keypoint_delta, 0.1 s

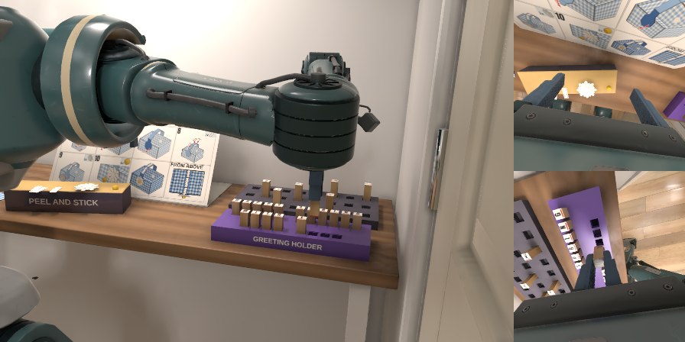R 111 242 768, 1 100 1, -25 1 -97, 15. L -321 205 988, 0 100 -1, 97 0 -24, 110. Base. Camera 353, 1 26 97, 100 -3 0

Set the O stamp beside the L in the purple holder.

R500521500496500485504500515 L500500500
